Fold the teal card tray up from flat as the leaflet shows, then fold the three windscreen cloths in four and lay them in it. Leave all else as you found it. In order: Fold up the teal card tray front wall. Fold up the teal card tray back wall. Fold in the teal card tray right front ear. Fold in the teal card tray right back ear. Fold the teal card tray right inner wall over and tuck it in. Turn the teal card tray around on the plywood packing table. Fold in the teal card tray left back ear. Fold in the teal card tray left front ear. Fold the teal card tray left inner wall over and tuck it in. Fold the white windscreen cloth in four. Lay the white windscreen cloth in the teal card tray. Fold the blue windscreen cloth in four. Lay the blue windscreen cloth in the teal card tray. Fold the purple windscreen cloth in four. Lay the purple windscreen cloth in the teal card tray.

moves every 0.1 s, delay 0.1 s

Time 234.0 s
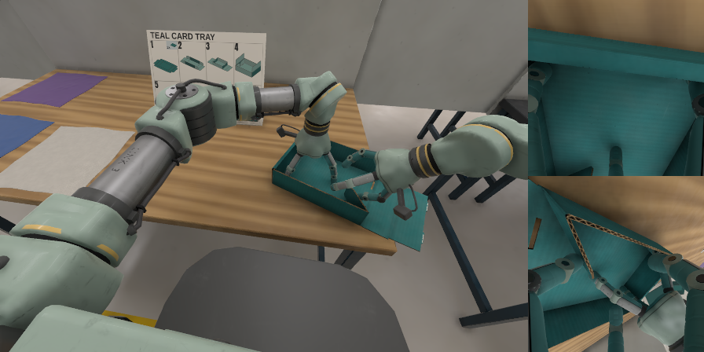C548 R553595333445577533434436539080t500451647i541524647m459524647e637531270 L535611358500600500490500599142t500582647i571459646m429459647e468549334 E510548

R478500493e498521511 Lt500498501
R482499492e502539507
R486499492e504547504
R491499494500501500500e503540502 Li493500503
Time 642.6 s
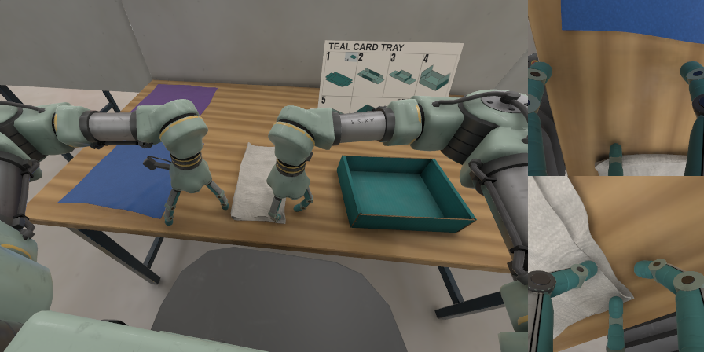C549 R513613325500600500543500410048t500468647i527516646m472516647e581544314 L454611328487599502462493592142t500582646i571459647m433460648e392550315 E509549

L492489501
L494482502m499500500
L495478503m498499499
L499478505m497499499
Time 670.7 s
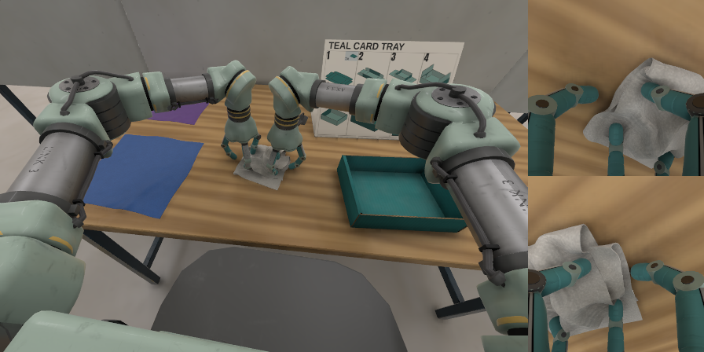C549 R513612362500600500537500407032t500470644i516509641m480511642e566543317 L483613370500600500567500574035t500531644i518489642m479488642e425546330 E509549

R501499498t500508499i494497500m508496499 L500499498t500492499i494504499m508505498
R501499496t500502502i502501504m499501503 L499498496t500499502i502499504m499499504
R502499495t500498503i505503505m495503505 L498498496t500502503i505497505m496497505
R502499494i504502504 L497498495t500502503i504497504m496497504
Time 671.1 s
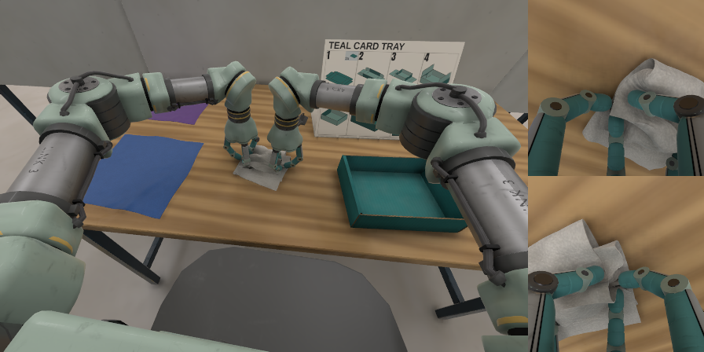C549 R515614362500600500536500407021t500476644i512507642m486508642e569545317 L484614370500600500568500574022t500524644i514492642m485491642e426548331 E509549

R503499494t500499502i503502503m496502503 L497499496i503498503m497498503
Rt500499501i502501502 L497500495i502499502
R502500494i502501501m497502502 L497500495m498499502
R502500494 L497500495i501500501
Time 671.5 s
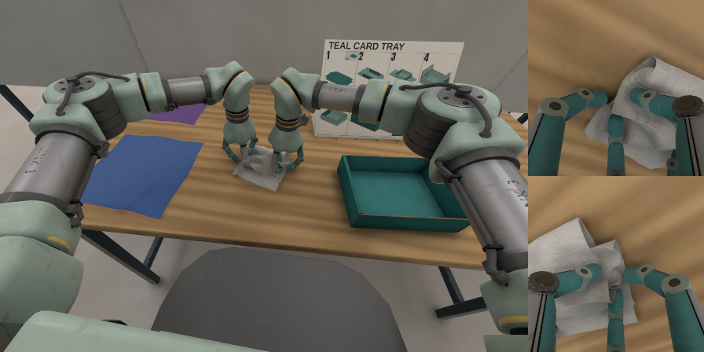C549 R513612360500600501537501407027t500473646i515509645m482510645e568543316 L482612368500600500567500574028t500526646i517490645m483490645e423546329 E509549

R502500494i502501501 L497500495t500500501i501499501m498499501
R503500494t500500501m498501501 L496500496
R503500494 L496501495
R503500494 L496501495
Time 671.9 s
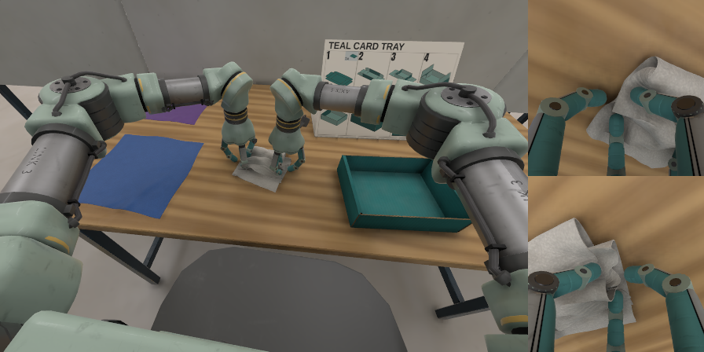C549 R514612359500600501537501407030t500472647i517510646m481510645e570543316 L481612367500600500568499574030t500527647i518489646m482490645e421546329 E509549

R503501494 L496501495
R502501494m499501501 L496501495
R502501494 L496501496i501500500
R502501493 L496501495
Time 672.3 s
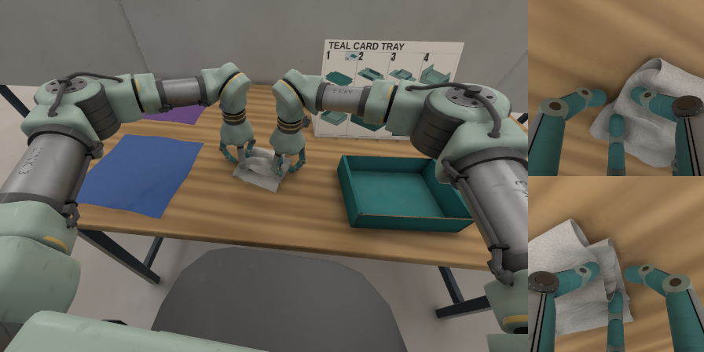C549 R514612358500600501537501407032t500471647i517510646m480511646e571543316 L480612366501600501568499574030t500527647i518489646m481490645e420546329 E509549

R503501493 L496502495
R503501493 L496502495
R503501494 L496502496
R503502494 L496502496
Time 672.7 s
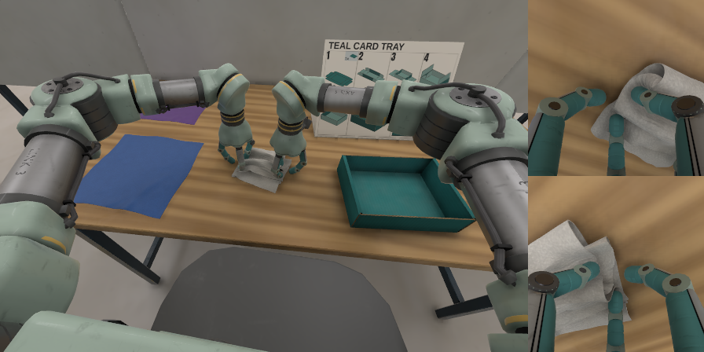C549 R515612357500600501537501407032t500471647i517510646m480511646e572543316 L479612365501600501568499574031t500528647i519489646m481490645e419546328 E509549

R503502494 L495502495
R503502494 L495502495
R503502493 L495502495
R503502493 L495502496
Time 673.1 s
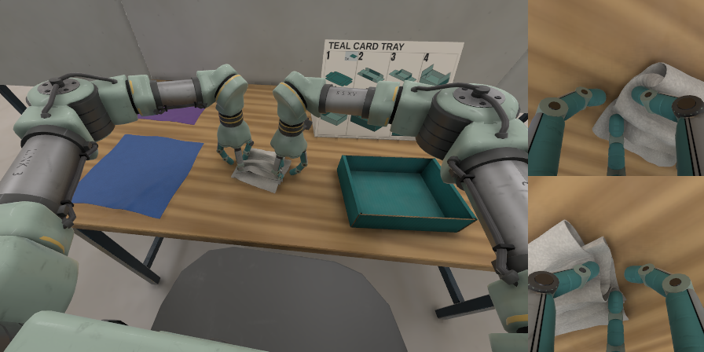C549 R515612355500600501537501407032t500470647i517510646m480511646e573543316 L478612364501600501568499573032t500528647i519489646m481490646e417546328 E509549

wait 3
L498502498
hold
hold
R502500498t500501499i502501501m498502500 L498501498t500499499i502499500m498498501
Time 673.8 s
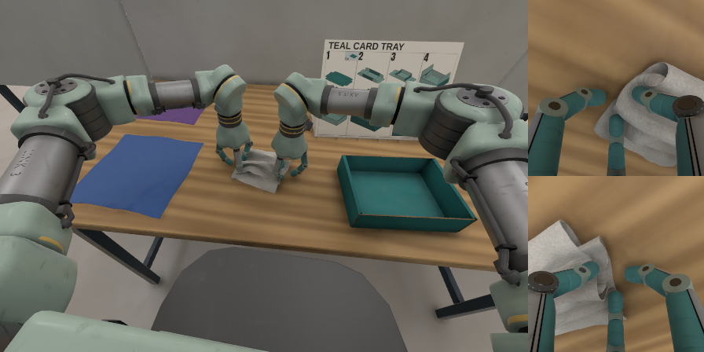C549 R515612355500600501537502407032t500470647i517510646m480511646e574543315 L478612364501600501568499573032t500529647i519489646m481490646e417546328 E509549

Rt500496499i509505501m493505500 L498500498t500504500i508496501m492495502
R502499498t500491500i516509501m487508501 Lt500510500i514492501m486491501
Rt500490500i516510500m487508500 L498500499t500511500i515491501m485490501
Rt500491500m488507500 Lt500511500i510494500m485491500
Rt500493500m491505500 Lt500508499m488492500
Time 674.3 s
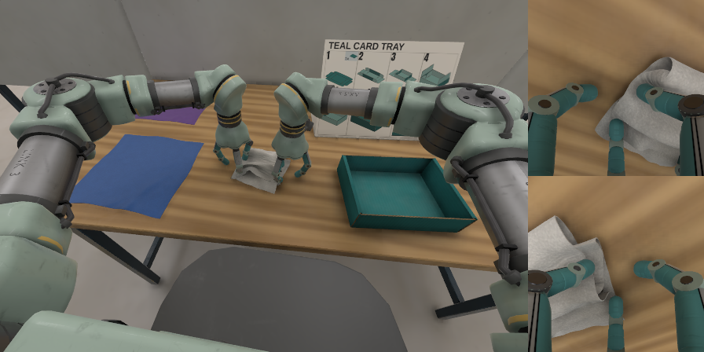C549 R516612354500600501537501407058t500462647i532518647m469518646e574542315 L477612364500600500568499574056t500538647i532482647m471484646e417546328 E509549

Rt500495500m493504500 Lm489493500
Ri501500500 Lt500504500
Lm493495501
Rt500503500i495497499m504497500 Lt500498500i495503498m503501500
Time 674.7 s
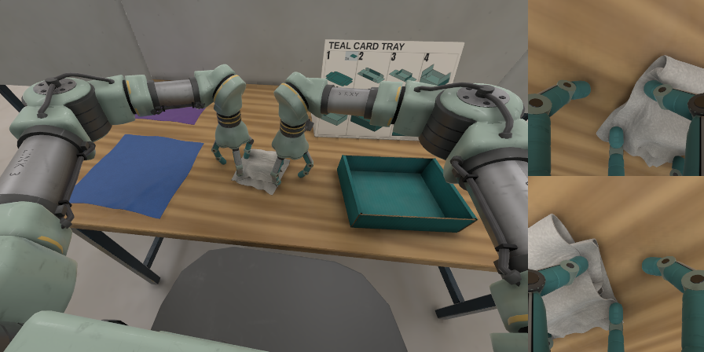C549 R516612354500600500537500407069t500457646i535521647m462522646e574542315 L477612364500600500567500574069t500543646i535480647m462479646e417546328 E509549

Rt500511499i487492497m514492498 Lt500490499i487507497m513507499
Rt500518496i479488493m523487494 Lt500484497i480512493m522512495
Rt500516496i482490494m520489494 Lt500484496i482511493m521512494
Rt500510498i491495498m511494497 Lt500490498i490506497m512507497
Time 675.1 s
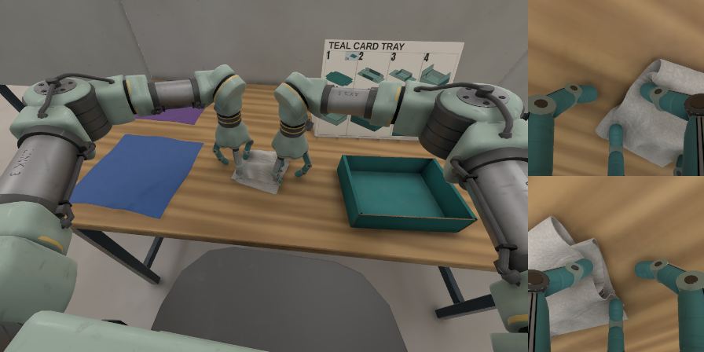C549 R516612354500600500537500407037t500470644i520512642m477513643e574542315 L477612364500600500567500574039t500532644i521488643m476486643e417546328 E509549

Rt500487503i518510505m484509504 Lt500496501i498501502m502501501
Rt500484504 Lt500500502i503498504m497498503
Rm484509504 Lt500501502i503498504m497498503
Lm497499502
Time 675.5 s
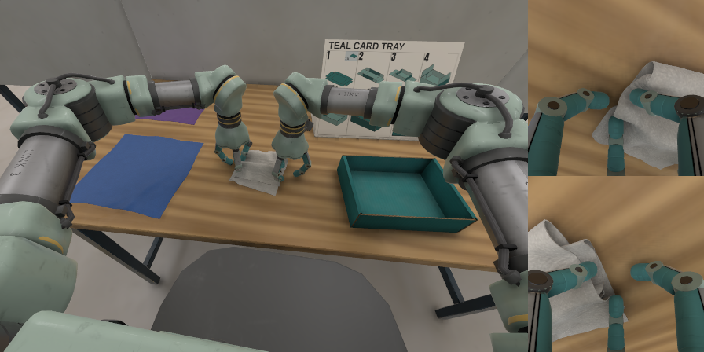C549 R516612354500600500537500407057t500462646i531518646m469518646e574542315 L477612364500600500567500574028t500526644i516491643m481489643e417546327 E509549

Lt500501501i502499502m498499502
Rm498501500 Lt500501501
Rm498501501 Li501499501m498499501
Lt500505501i505497501m495497501
Rm498501501 L501500499t500512501i513492501m488493501
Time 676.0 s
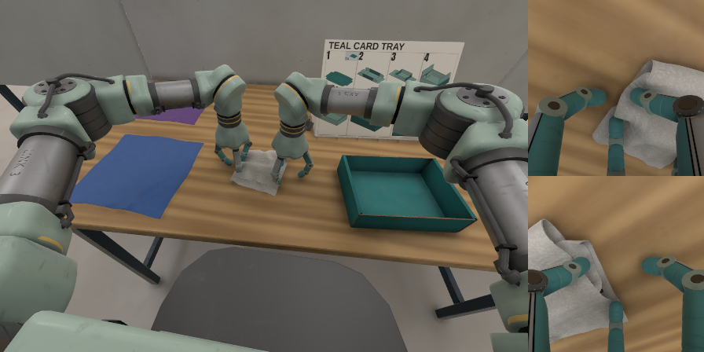C549 R516612354500600500537500407065t500459647i535520646m465520647e574542315 L477612364500600500567500574033t500527645i520489646m479488645e417546328 E509549

Lt500517501i518490500m484491501
Rm498501500 Lt500516501i515491500m485491501
Lt500512501m487492501
Lt500509500m489494500
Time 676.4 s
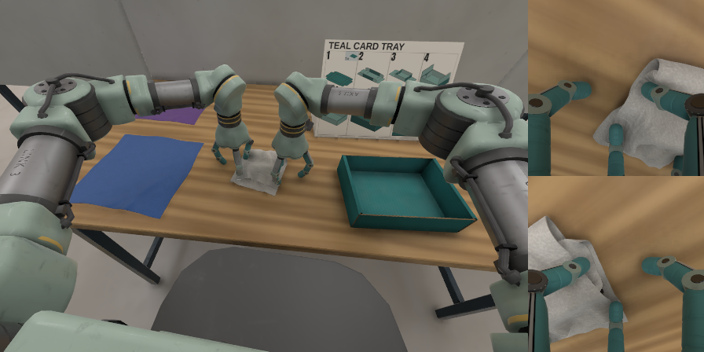C549 R516612354500600500537500407066t500459647i535520646m464521647e574542315 L477612364500600500567500574067t500542646i536479646m465480646e417546328 E509549

L501500498t500507500m491495500
Lm492495500
L500500497t500504501
L500500497t500498501i496502500m503501501
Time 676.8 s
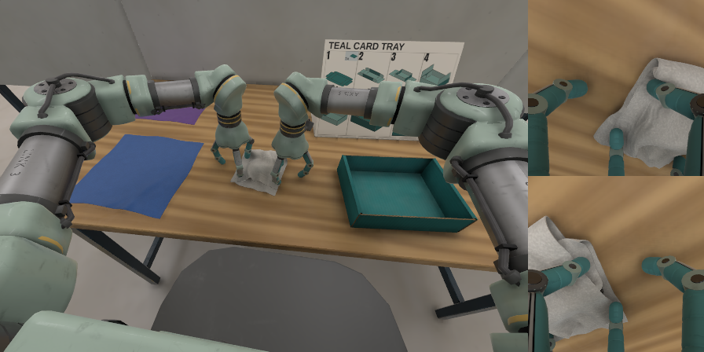C549 R516612354500600500537500407066t500459647i535520646m464521647e574542315 L477612364500600500567500574074t500546646i538478646m460478646e417546328 E509549

Rm499500500 Lt500491499i489506498m511506499
Rm500500499 L501501497t500485498i482510496m519510497
L500501497t500486497i485509496
L500501497t500491499i492505498m510506498
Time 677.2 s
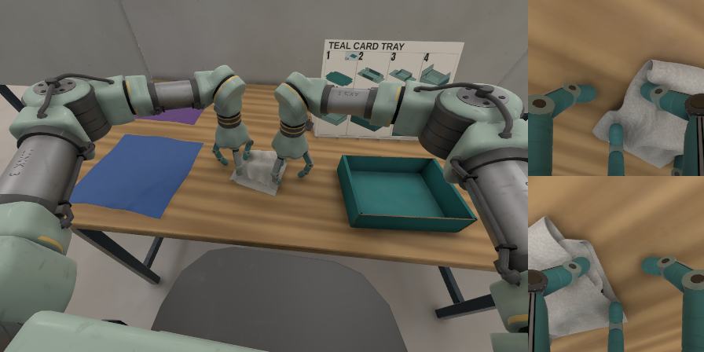C549 R516612354500600500537500407066t500459647i535520646m464521646e574542315 L477613363500600500567500574043t500534645i523486643m475486644e416546328 E509549

Rm500500501 L500500496i498502500m503502500
Lt500498501i501500502m500500502
Lt500500501i502499502m498499502
Lt500500501i502499502
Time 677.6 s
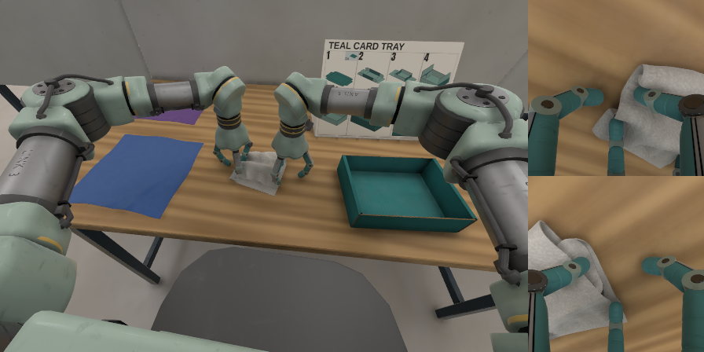C549 R516612354500600500537500407066t500459647i535520646m464520647e574542315 L477613363500600500567499574039t500531645i522487645m477487645e416546327 E509549

Lm498499501
Lt500500501i502499501m498498501
hold
Rm501500500
Lm498499501
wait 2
R501496499 L500497498
R501492499 L500493498
R500484499 L500485498
R500478498 L500478499
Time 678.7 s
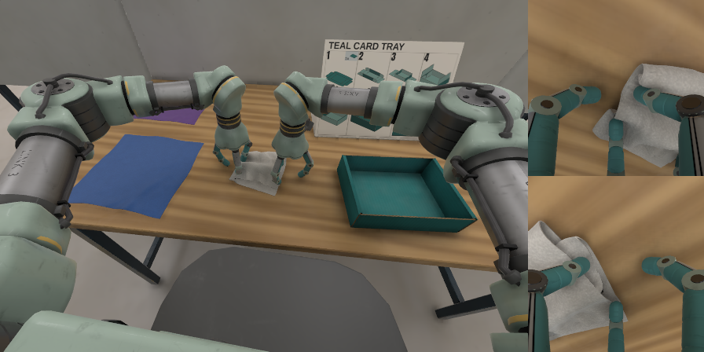C549 R516611354500600500537500407065t500459647i535520646m465521647e574541315 L477612362500600500567500574042t500531646i524486646m476486646e416545327 E509549

R502473498 L499474500
R505472497 L495473501t500508501i509494501m492495501
R511472497m499500500 L489475503t500513501i514492501m487492501
R516474497 L483477505t500512500
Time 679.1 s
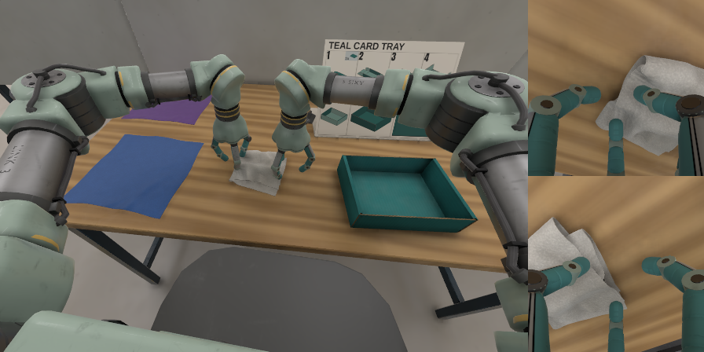C549 R516604354500600500537500407065t500459647i535520646m465521647e575536314 L476605363500600500567500574050t500534647i528484646m472484646e415541327 E509549

R521475496 L476480507
R524478496 L473483508
R522482496 L475487507
R518487496 L480491506
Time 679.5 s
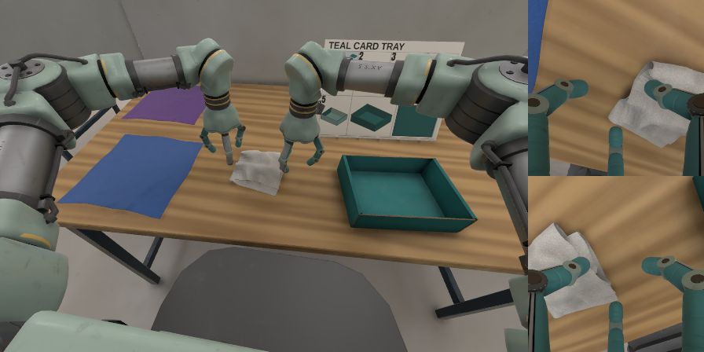C549 R522597353500600501537500407066t500459647i535520646m464521647e580532312 L469599365500600500567500574071t500544646i537479647m463478647e411537324 E509549

L487495503
hold
L497498500
hold
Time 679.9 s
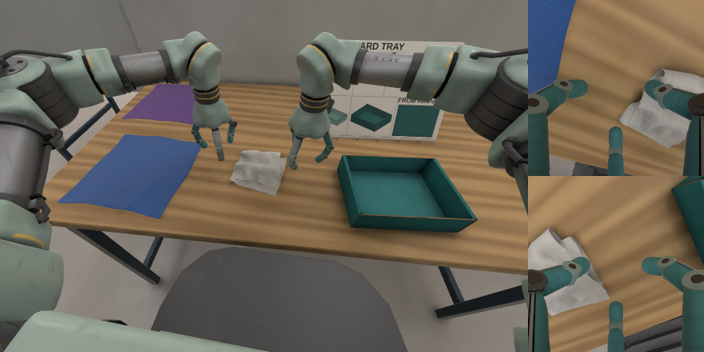C549 R525595353500600500537500407066t500459647i535520646m464521647e582530311 L465598366500600500567500574071t500544646i538478647m462478647e409537323 E509549

R501499499
hold
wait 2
R501499498 L503500497t500492500i493504500m507505500
R501498497 L505501496500498501500t500488500i489506500m511506500
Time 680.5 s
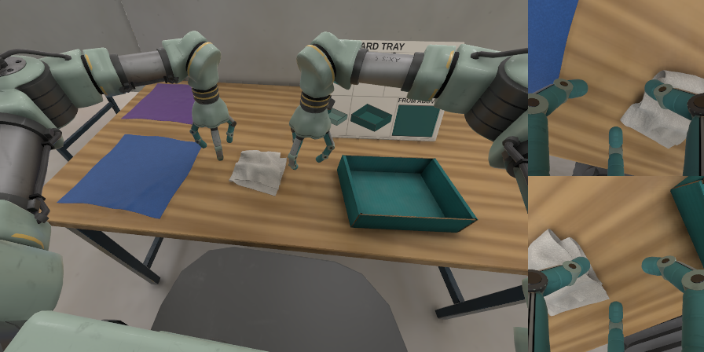C549 R526595353500600500537500407066t500459647i535520646m464521647e582530311 L465598366500600500567500574069t500543646i537479647m463479647e409537323 E509549

R502498495 L509503493501497502500t500488500m511506500
R503497494 L512505490501495504500t500495500i496502500m504502500
R504497492 L514507488501494505500t500494499i492504498m508505498
R504497491 L515508487501493505500t500497500i497502500m503502500
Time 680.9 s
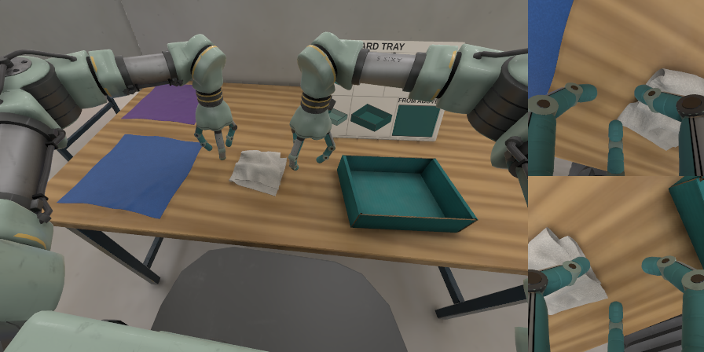C549 R526594352500600500537500407066t500459647i535520646m464521647e584530311 L468600364497600501564501577047t500531646i527484646m473484647e411537324 E509549

R504497490 L515507488501492505500t500496499i495503498m506504498
R503496489 L513507489501492505500t500489497i487508495m514508495
R503496488500499500500 L512506491501493505500t500498499i497502499m503502499
R503496487500497500500 L510506493501494504500t500492498i491505497m509506497
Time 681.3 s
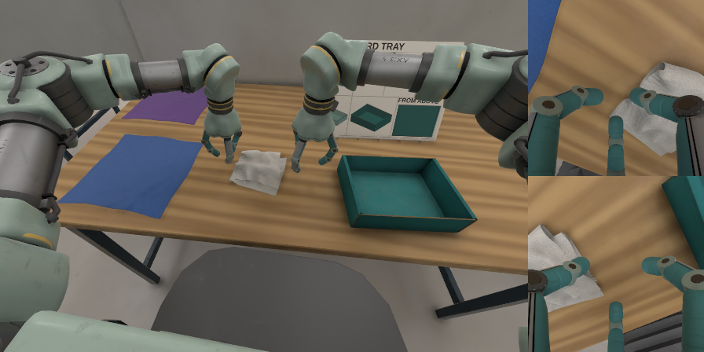C549 R527594349500600500537500407066t500459647i535520646m464521647e586529310 L471602361492600501558504581025t500523644i517490643m484491644e415538326 E509549

R504496486500494500500 L509506494t500504502i506496503m493496503
R503496485500492500500 L508505495t500504502
R503496483500490500500 L507505495
R503496482500489500500 L507504495
